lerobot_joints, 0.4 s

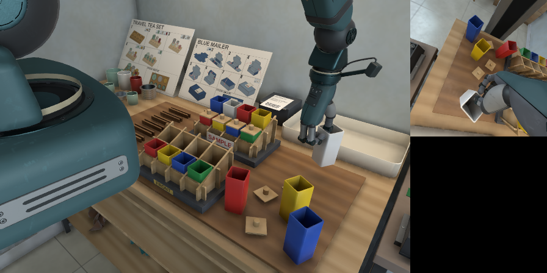R joints 5 57 84 39 -168, 645 -72 149, 58 -18 -80, -76 23 -60, 0, tips 19 55 118, 23 66 102, 4 68 109. Torso joints 748. Base. Camera 19 -326 498, 57 64 -51, 75 -67 0
{"j1.pos": 4.9, "j2.pos": 57.0, "j3.pos": 83.7, "j4.pos": 39.0, "j5.pos": -168.0, "grip.pos": 0, "thumb_x.pos": 18.7, "thumb_y.pos": 55.1, "thumb_z.pos": 117.6, "index_x.pos": 23.5, "index_y.pos": 66.1, "index_z.pos": 101.9, "middle_x.pos": 3.8, "middle_y.pos": 67.6, "middle_z.pos": 108.9, "t1.pos": 747.9, "forward.pos": 0.0, "left.pos": 0.0, "turn_left.pos": 0.0}

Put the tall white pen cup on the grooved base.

{"j1.pos": -2.9, "j2.pos": 44.3, "j3.pos": 102.9, "j4.pos": 33.2, "j5.pos": -169.4, "grip.pos": 1, "thumb_x.pos": 19.8, "thumb_y.pos": 64.0, "thumb_z.pos": 112.3, "index_x.pos": 23.4, "index_y.pos": 64.7, "index_z.pos": 102.2, "middle_x.pos": 3.9, "middle_y.pos": 66.1, "middle_z.pos": 109.1, "t1.pos": 747.8, "forward.pos": 0.0, "left.pos": 0.0, "turn_left.pos": 0.0}
